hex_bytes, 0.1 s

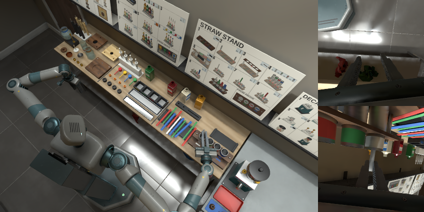R 281 1312 465, 6 20 98, -100 0 7, 11. L -675 1403 873, 0 100 0, -88 0 47, 55. Base. Camera 1488, -1 89 46, 100 2 0

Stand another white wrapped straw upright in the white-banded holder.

8047FF7F98057F87E8CF4800800800800800800918800800800
